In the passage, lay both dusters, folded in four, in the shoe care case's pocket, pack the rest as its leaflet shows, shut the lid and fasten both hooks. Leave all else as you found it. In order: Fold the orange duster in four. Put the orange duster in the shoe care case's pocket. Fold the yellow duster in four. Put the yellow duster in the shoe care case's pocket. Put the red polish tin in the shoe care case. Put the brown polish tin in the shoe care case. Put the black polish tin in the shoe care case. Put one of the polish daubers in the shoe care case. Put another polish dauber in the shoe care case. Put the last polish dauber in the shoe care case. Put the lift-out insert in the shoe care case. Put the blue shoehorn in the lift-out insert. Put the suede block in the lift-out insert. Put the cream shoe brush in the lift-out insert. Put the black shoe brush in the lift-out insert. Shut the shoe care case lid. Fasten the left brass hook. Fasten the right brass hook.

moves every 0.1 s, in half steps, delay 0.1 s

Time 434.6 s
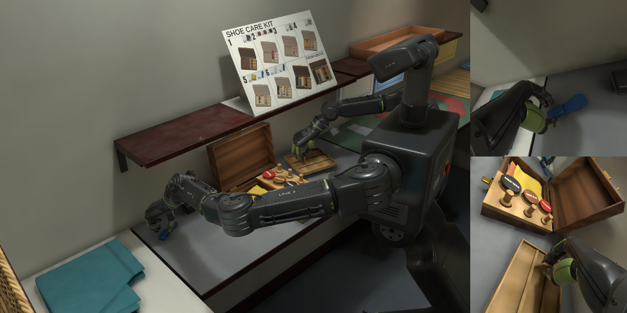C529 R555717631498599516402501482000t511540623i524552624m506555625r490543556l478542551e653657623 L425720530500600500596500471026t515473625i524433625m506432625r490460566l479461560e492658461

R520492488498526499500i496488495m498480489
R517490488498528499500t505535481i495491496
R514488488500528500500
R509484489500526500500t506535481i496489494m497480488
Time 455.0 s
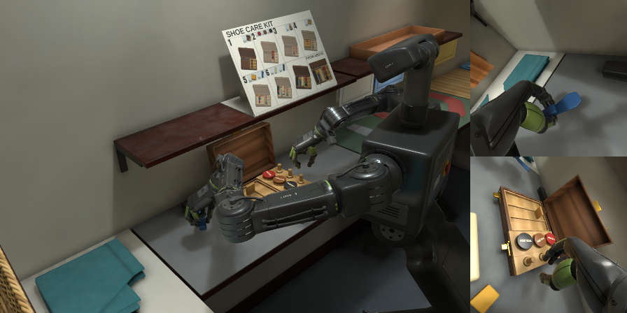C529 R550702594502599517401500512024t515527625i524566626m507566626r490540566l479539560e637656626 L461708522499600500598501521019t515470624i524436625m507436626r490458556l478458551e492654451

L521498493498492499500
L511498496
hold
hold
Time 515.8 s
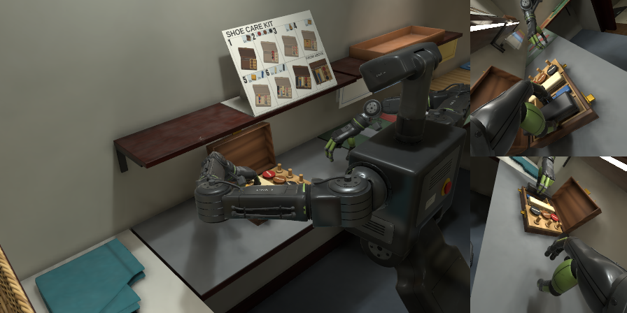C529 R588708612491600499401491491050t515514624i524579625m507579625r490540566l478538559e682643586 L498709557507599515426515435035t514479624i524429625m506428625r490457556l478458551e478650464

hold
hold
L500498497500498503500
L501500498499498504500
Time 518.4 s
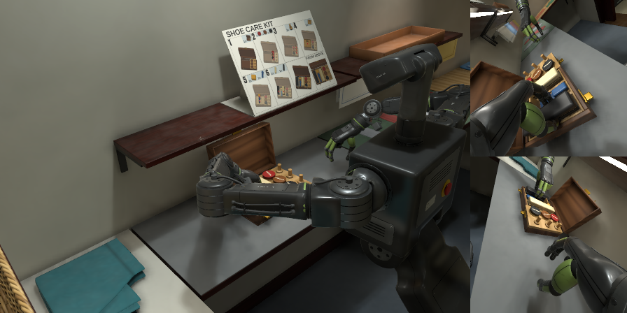C529 R588708612491600499401491491050t515514624i524579625m507579625r490540566l478538559e682644586 L499714558500599511426508433036t515480624i524429625m507428625r490457556l478458551e478648467

L500502497t501490498i500505499m500505499
L500500497t500501500i500501500m500501500
Lt500502500i500498500m500498500
L500498497t500504500i500496500m500496500
Lt500509500i500489500m500489500r500501502l500501501
Lt500514500i500485500m500486500r501504503l501503503
L500492497t500510500i500489500r500501505l500501504
L500488497501500498500m500495500r500501504l501501503
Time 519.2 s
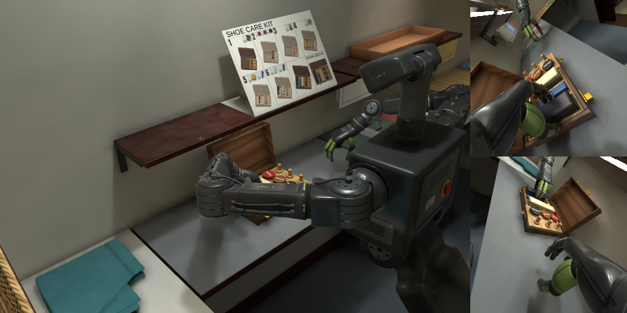C529 R588708612491600499401491491050t515514624i524579625m507579625r490540566l478538559e682644586 L499714558500599511426507433056t514489624i524418626m507417625r490459557l478459552e478648467

L500484497504500495500r500499505l501501505
L500480497505500494500
L496478492506498492500r500499503l500500504
L491478485509498489500r500500502
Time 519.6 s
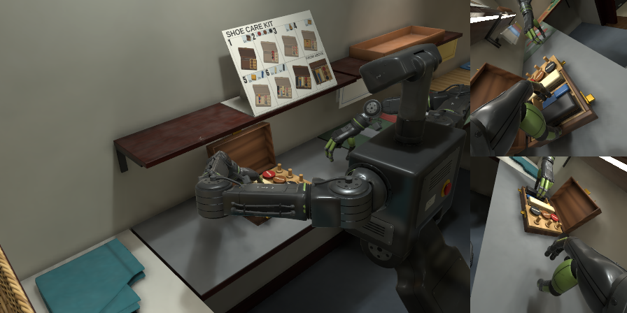C529 R588708612491600499401491491050t515514624i524579625m507579625r490540566l478538559e682644586 L499711558503599513427511433066t514494624i524413625m507412625r490459563l479461558e478648465

L480478474515498484500l500500501e494516457
L471478466519496479500r500501501e495524442
L466478463520496475500r500501501e498532445
L465482464520494472500
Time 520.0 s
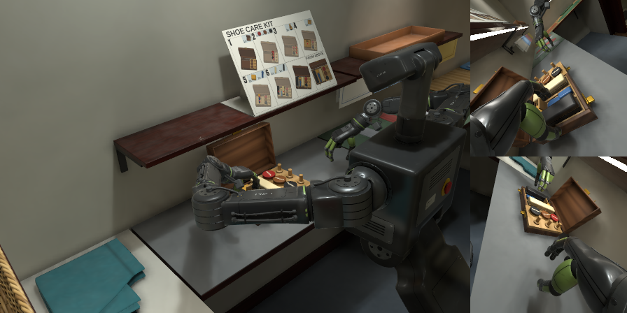C529 R588708612491600499401491491050t515514624i524579625m507579625r490540566l478538559e682643586 L495706553514596523430526433066t514494624i524413625m507412625r490459565l478461560e476651456

L464482474514492470500
L467486487505490468500e507538491
L471488498499488466500e510544503
L473490502495488465500e512544514
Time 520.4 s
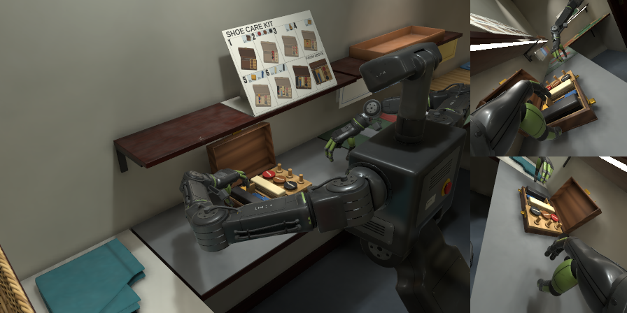C529 R588708611491600499401491491050t515514624i524579625m507579625r490540566l478538559e682643586 L488702549532588534443547433066t514494624i524413625m507412625r490460566l478461560e477659449

L475490503495488465500e512540517
L473490502495488465500e513536518
L474492500495488465500e515538520
L473490502495488465500e518534519
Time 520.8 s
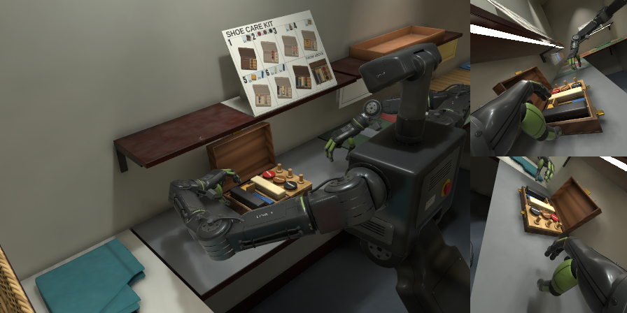C529 R588708612491600499401491491050t515514624i524579625m507579625r490540566l478538559e682644586 L483699549552578535463557427066t514494624i524413625m507412625r490460566l478461560e480668452

L475492503495488465500e517534524
L475490503495488465500e517530524
L476492501493488464500e518528522
L476492501493486464500e517526521
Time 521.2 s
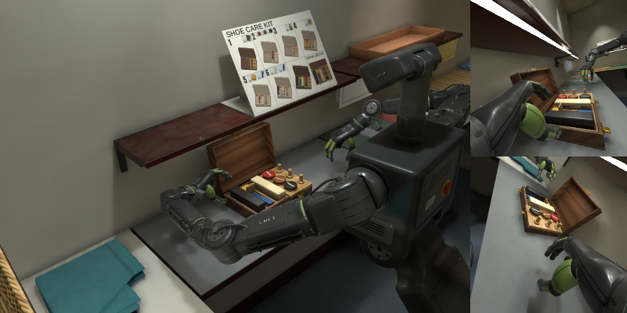C529 R588708612491600499401491491050t515514624i524579625m507579625r490540566l478538559e682644586 L477697550568564537486561422066t514494624i524413625m507412625r490460566l478461560e483676456

L476492501495486465500e513520518
L474490500496488466500e511512519
L474492500495488465500e511514519
L476492501495488465500e512514517
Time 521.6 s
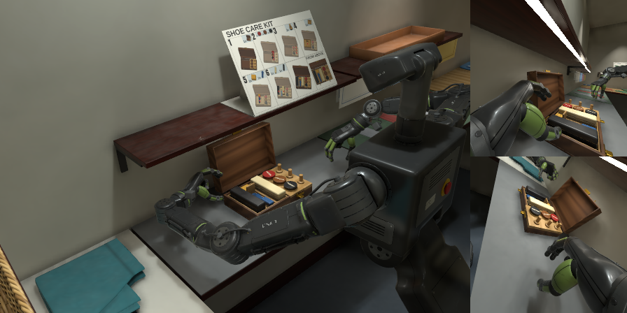C529 R588708612491600499401491491050t515514624i524579625m507579625r490540566l478538559e682643586 L472695551579545542510557419066t514494624i524413625m507412625r490460566l478461560e487680460

L478492505493488467500e512514517
L478492511493488467500e513510518
L480492522495488465500
L481490533495486465500
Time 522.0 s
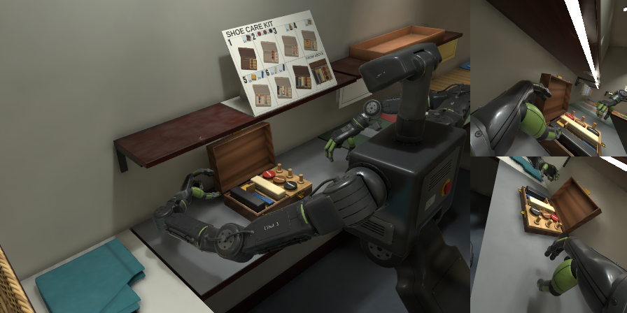C529 R588708612491600499401491491050t515514624i524579625m507579625r490540566l478538559e682644586 L467692553584526548532548418066t514494624i524413625m507412625r490460566l478461560e489683464

L483490543495486465500
L484492546495488465500
L485494547495488465500
L487492548493488467500
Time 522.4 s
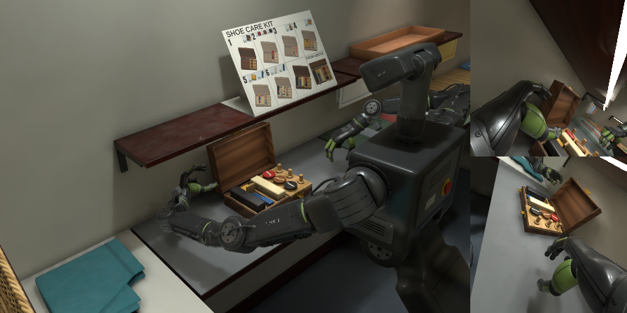C529 R588708612491600499401491491050t515514624i524579625m507579625r490540566l478538559e682643586 L463690563583505555551533420066t514494624i524413625m507412625r490460566l478461560e491682473

L491492544495488471500
L494492539496490476500
L503496528497494485500
L511494519499496492500
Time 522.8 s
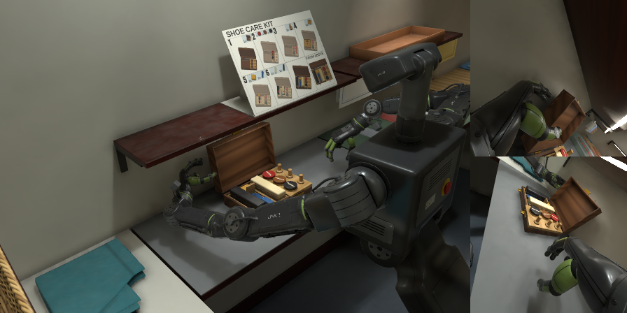C529 R588708612491600499401491491050t515514624i524579625m507579625r490540566l478538559e682643586 L460688573578489562563516424066t514494624i524413625m507412625r490460566l478461560e494680481

L510498510
L507498503
L504498501
hold
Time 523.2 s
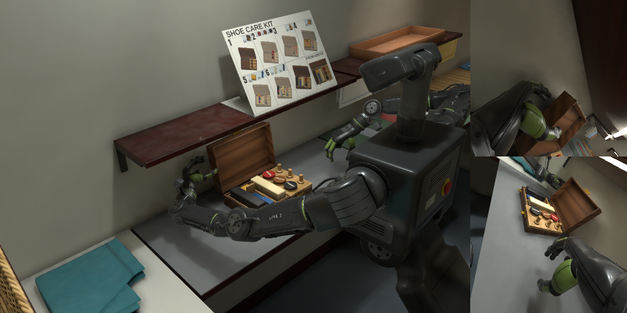C529 R588708612491600499401491491050t515514624i524579625m507579625r490540566l478538559e682643586 L462688577576486563565514425066t514494624i524413625m507412625r490460566l478461560e496682481

hold
hold
L503496500
L506496502
L509496507
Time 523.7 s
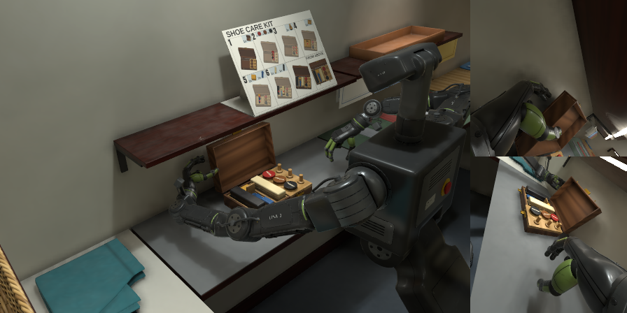C529 R588708612491600499401491491050t515514624i524579625m507579625r490540566l478538559e682643586 L462688577576486563565514425066t514494624i524413625m507412625r490460566l478461560e496682481

L510496510
L511494512
L511496512
L512498510
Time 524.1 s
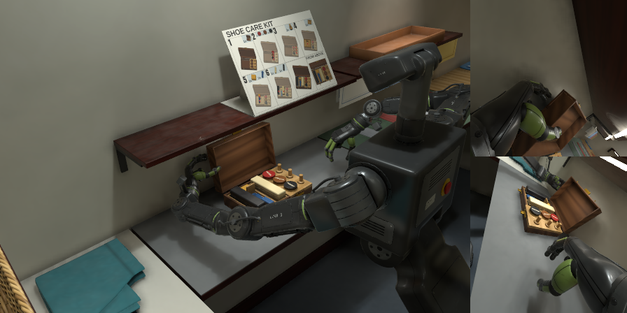C529 R588708612491600499401491491050t515514624i524579625m507579625r490540566l478538559e682643586 L464688580576486563565514425066t514494624i524413625m507412625r490460566l478461560e497682482

L514496508
L513498506
L509498502
L504498501
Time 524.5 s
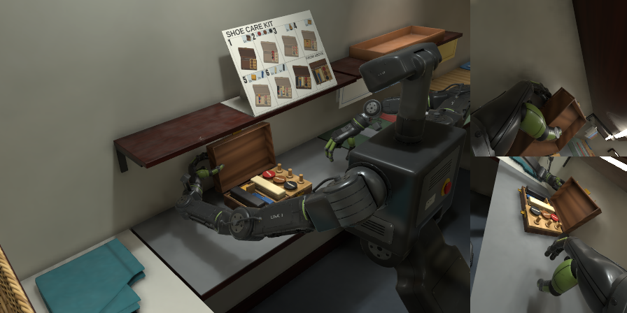C529 R588708612491600499401491491050t515514624i524579625m507579625r490540566l478538559e682643586 L467688583576486563565514425066t514494624i524413625m507412625r490460566l478461560e498683483

L501498498
hold
hold
hold
L502498494t501494500i500505500m500505500
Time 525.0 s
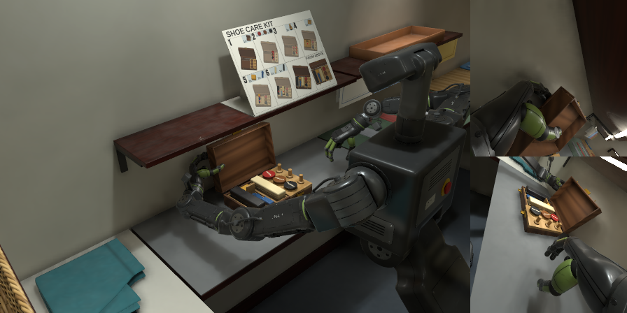C529 R588708612491600499401491491050t515514624i524579625m507579625r490540566l478538559e682643586 L467688583576486563565514425066t514494624i524413625m507412625r490460566l478461560e498683483

hold
L503500493i500505500m500505500
L506496492502500501500t500496500i500501500m500502500
L505494491503500502500t500494500i500503500m500503500r500500497l501500498
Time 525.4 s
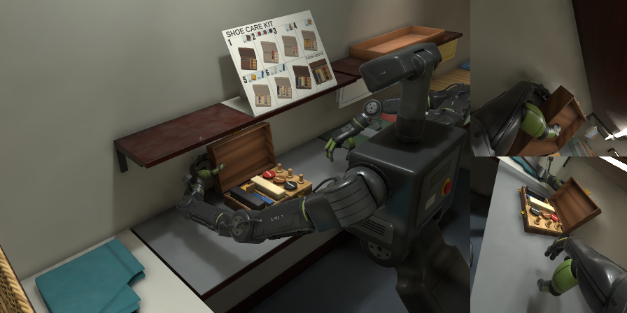C529 R588708612491600499401491491050t515514624i524579625m507579625r490540566l478538559e682643586 L468688582576487563565514425056t515488624i524418625m507418625r490460566l478461560e498685482

L506492489505500504500t499500500i500501500m500501500r499500500l501500500
L507492488503500505500t500502500i500502500r500500501
L508492486503500505500i500502500l500500501
L510492485505502507500i500503500
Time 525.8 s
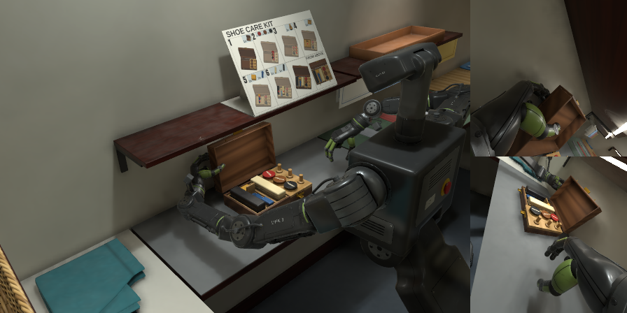C529 R588708612491600499401491491050t515514624i524579625m507579625r490540566l478538559e682643586 L469687581576488563564518426054t515487624i524417626m507419625r490460566l479461559e498687479

L512492484507502508500
L512492484507500508500i500504500
L511492483507500508500
L512492482507500508500
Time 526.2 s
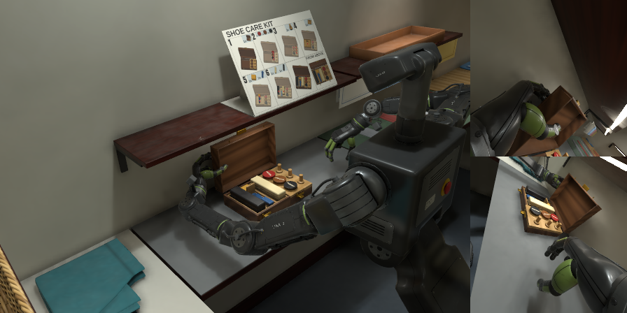C529 R588708612491600499401491491050t515514624i524579625m507579625r490540566l478538559e682643586 L471686578577489562563524426054t515488624i524418626m507419625r490460566l479461560e499690476

L512492482507500508500
L512494482507502508500i500503499
L512494482507502508500
L511496483507502508500
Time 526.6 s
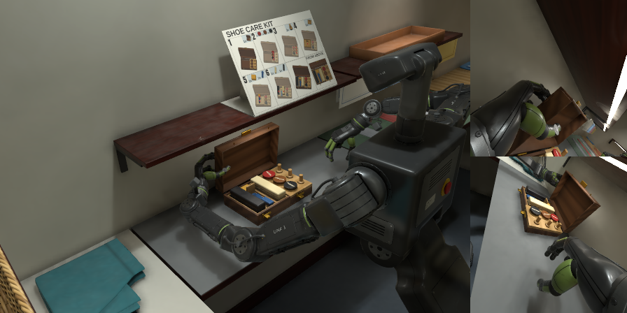C529 R588708612491600499401491491050t515514624i524579625m507579625r490540566l478538559e682643586 L474685575579492561560531427053t515488624i524419625m507419625r490460566l479461560e499692472

L511496483507502508500
L512496484505502509500i500502500
L511496486505502509500
L511496486505502509500
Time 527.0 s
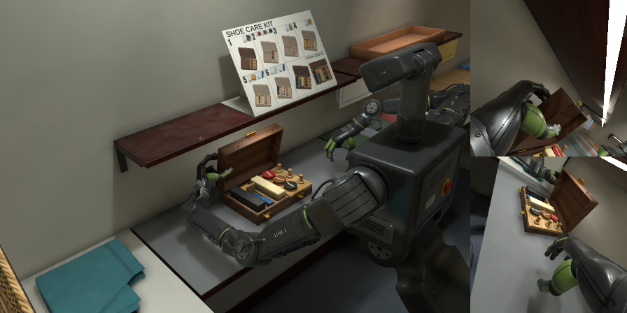C529 R588708612491600499401491491050t515514624i524579625m507579625r490540566l478538559e682643586 L477685572580494560557538427053t515488624i524420625m507419625r490460566l479461560e500694470

L512496484505502509500i500501501
L512496484505502509500
L512498484505502509500
L511498486507502511500
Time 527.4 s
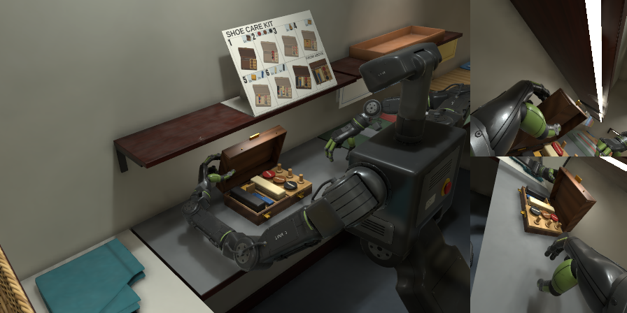C529 R588708612491600499401491491050t515514624i524579625m507579625r490540566l478538559e682643586 L479685569581498559553545428053t515488624i524419626m507419625r490460566l479461560e500696467

L511498486506502512500i500501500
L514498486506504512500
L512500484506504512500
L511500486506504512500i500500499
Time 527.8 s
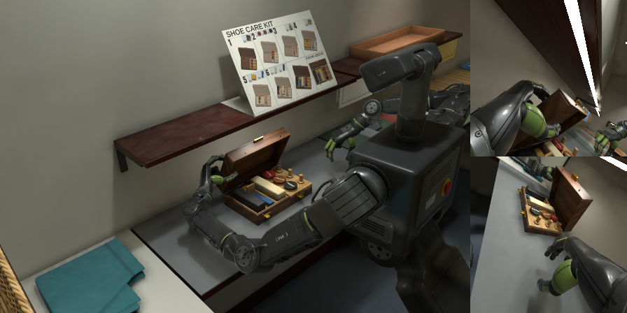C529 R588708612491600499401491491050t515514624i524579625m507579625r490540566l478538559e682643586 L482685566582503557547553429053t515488624i524420626m507419625r490460566l479461560e501697466

L513498487506504512500
L513498487506502512500
L510500488505502509500i499500500
L509500489504502508500
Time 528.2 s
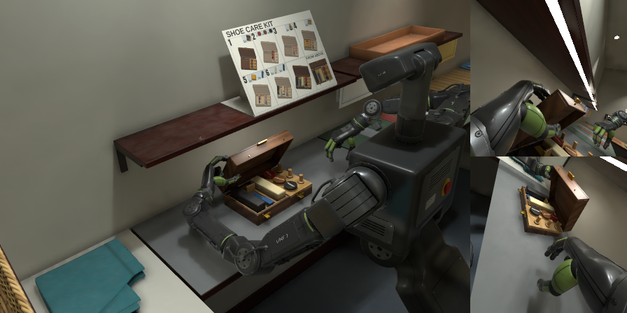C529 R588708612491600499401491491050t515514624i524579625m507579625r490540566l478538559e682643586 L485686564583508556541559431054t515488624i524419625m507419625r490460566l479461560e501697465

L507500491504502508500
L506500492502502507500
L503500493502502504500
Li501500500
